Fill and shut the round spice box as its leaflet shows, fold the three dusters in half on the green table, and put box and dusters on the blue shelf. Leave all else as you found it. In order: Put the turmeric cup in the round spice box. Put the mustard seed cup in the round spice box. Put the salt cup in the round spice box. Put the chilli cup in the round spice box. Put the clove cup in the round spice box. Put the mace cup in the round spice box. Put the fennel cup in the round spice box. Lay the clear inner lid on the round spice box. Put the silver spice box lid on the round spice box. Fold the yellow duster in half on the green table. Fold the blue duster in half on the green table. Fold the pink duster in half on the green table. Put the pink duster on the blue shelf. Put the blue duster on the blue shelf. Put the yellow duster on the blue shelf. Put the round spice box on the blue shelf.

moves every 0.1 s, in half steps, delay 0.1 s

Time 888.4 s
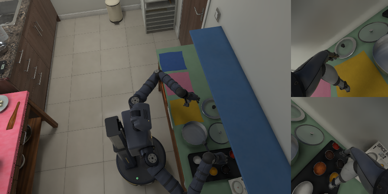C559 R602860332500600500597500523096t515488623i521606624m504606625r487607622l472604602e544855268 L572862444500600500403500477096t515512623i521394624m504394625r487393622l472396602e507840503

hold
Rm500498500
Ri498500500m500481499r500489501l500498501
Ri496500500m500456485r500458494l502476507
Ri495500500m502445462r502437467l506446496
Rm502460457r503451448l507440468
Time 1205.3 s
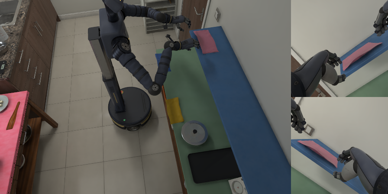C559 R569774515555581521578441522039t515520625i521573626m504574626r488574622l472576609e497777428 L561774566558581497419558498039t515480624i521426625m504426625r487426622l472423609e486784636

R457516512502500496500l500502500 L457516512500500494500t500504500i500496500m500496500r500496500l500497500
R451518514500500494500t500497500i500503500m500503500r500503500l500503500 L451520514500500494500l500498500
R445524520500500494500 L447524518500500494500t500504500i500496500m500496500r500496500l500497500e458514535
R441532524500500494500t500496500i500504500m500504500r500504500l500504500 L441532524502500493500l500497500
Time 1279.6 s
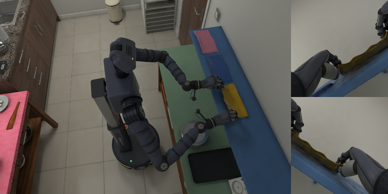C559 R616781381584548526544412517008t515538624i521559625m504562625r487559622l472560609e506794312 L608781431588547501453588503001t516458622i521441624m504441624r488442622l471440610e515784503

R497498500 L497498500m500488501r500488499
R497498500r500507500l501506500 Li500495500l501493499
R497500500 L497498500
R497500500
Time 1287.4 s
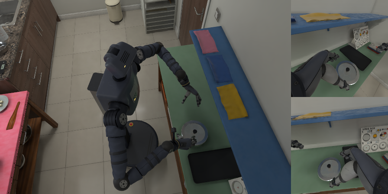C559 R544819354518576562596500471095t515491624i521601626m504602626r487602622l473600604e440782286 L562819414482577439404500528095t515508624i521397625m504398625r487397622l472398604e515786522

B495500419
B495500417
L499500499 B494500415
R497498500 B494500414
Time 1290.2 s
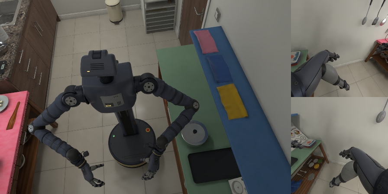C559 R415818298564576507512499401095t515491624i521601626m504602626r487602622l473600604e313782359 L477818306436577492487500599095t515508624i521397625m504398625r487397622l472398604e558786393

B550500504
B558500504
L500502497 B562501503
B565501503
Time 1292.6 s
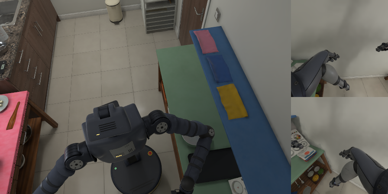C559 R463819225560576526540500408095t515491624i521601626m504602626r487602622l473600604e350782256 L521819250441577474460500592095t515508624i521397625m504398625r487397622l472398604e573786362

L501500501 B505501572
B505501575
B505501578
B506501580
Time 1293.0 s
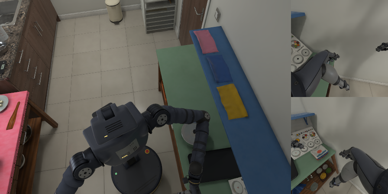C559 R491819230552576539559500419095t515491624i521601626m504602626r487602622l473600604e374782235 L542819268448577462441500581095t515508624i521397625m504398625r487397622l472398604e568786389

B506501582
B506501584
R501500501 L501500501 B505501585
B505501584
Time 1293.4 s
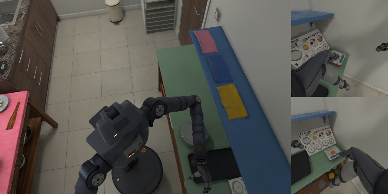C559 R520819243541576550577500437095t515491624i521601626m504602626r487602622l473600604e406782219 L560819292459577451423500563095t515508624i521397625m504398625r487397622l472398604e555786416

B506501584
B506501583
B505501581
B505501578
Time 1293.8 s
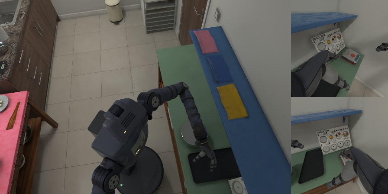C559 R546819264527576559591500458095t515491624i521601626m504602626r487602622l473600604e441782211 L572819322473577442409500542095t515508624i521397625m504398625r487397622l472398604e536786440

B505501576
B505501572
B504501568
B504501564
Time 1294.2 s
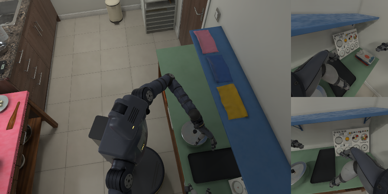C559 R565819290512576564598500482095t515491624i521601626m504602626r487602622l473600604e472782212 L576819352488577437402500518095t515508624i521397625m504398625r487397622l472398604e515786456

L500500497 B504501559
R499500499 B504501554
R500500497 B503501548
B502501542
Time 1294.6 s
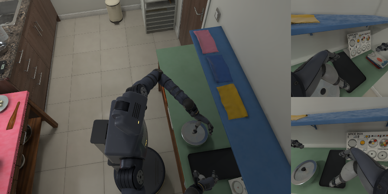C559 R573819307502576565600500497095t515491624i521601626m504602626r487602622l473600604e495782217 L575819370498577436400500503095t515508624i521397625m504398625r487397622l472398604e497786465

L499498499 B502501535
B502501529
B501501522
R500500497 L500500497 B500501515
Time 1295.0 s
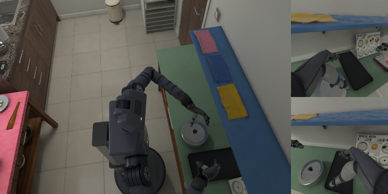C559 R577819319495576565600500507095t515491624i521601626m504602626r487602622l473600604e507782221 L572819383504577436400500493095t515508624i521397625m504398625r487397622l472398604e487786468

B500501508
hold
R499500499
hold
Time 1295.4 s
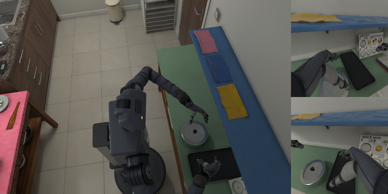C559 R577819322494576565600500509095t515491624i521601626m504602626r487602622l473600604e509782222 L572819385506577436400500491095t515508624i521397625m504398625r487397622l472398604e485786469

hold
hold
R500504503 L500504503 B500500500
R501508507 L498508507
R501514513 L498514513
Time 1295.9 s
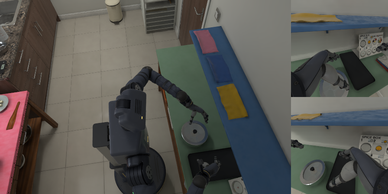C559 R577820322494576565600500509095t515491624i521601626m504602626r487602622l473600604e509783223 L571820385506577436400500491095t515508624i521397625m504398625r487397622l472398604e485786469

R501518516500498500500 L501518516500498500500
R502524520 L499524520
R502528523 L499528523
R501532528500498500500 L499532525500498500500
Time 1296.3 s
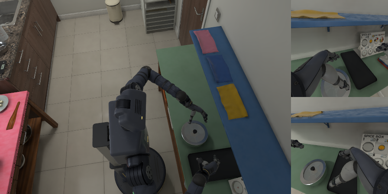C559 R578824326493576565599500510095t515491624i521601626m504602626r487602622l473600604e510788226 L571824389506577436400500490095t515508624i521397625m504398625r487397622l472398604e482786470

R503536530 L498536531
R504542534500498500500 L498542537500498500500
R503546540 L498546537500496500500
R503548543499498499500 L499548538
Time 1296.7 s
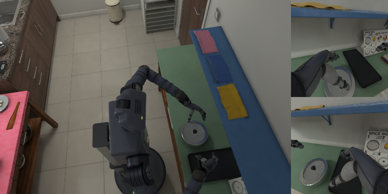C559 R578833333492576565599500512095t515491624i521601626m504602626r487602622l473600604e511795233 L571832395507577436401500489095t515508624i521397625m504398625r487397622l472398604e479785471

R502550541499498499500 L498550540500498500500
R503550540500498500500 L496550541500496500500
R503548540500498500500 L498550540
R503548540500496500500 L498550540500498500500
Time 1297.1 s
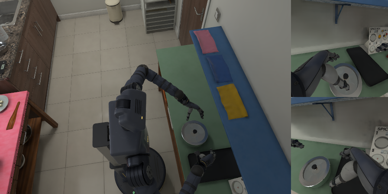C559 R579843342491576564599500513095t515491624i521601626m504602626r487602622l473600604e513803242 L571843404509577436401500486095t515508624i521397625m504398625r487397622l472398604e477784472

R502550541 L498548540500496500500
R505548541500498500500 L498548540
R503548540 L498548540
R503540530499500499500 L498540531e522482504
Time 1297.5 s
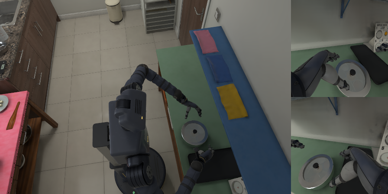C559 R579854351489576564599500516095t515491624i521601626m504602626r487602622l473600604e514809252 L570854412510576436401500485095t515508624i521397625m504398625r487397622l472398604e478782473

R500532521 L500532521500498500500e527482503
R502528517 L501530516e514498498
R502532517 L501532516e487534485
R500544518 L499546514e469564471
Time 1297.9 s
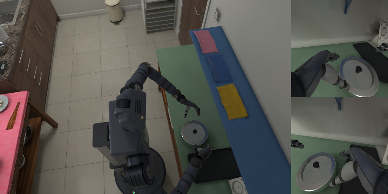C559 R580861356490576564599500516095t515491624i521601626m504602626r487602622l473600604e514812258 L570861417510576436401500484095t515508624i521397625m504398625r487397622l472398604e480783472

R499554520 L498558513501500499500e471570462
R499560514 L497562505
R500560508500500500500 L499560499
R498558507 L502556493
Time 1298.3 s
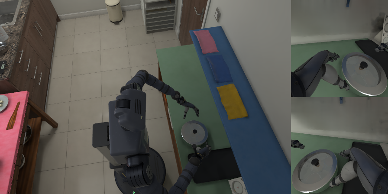C559 R580875359489577564599500516095t515491624i521601626m504602626r487602622l473600604e514815264 L570875419510576436401500484095t515508624i521397625m504398625r487397622l472398604e476797463

R500550506 L502550490
R500540508 L502542490
R498534513 L502536490
R498528513 L502528490
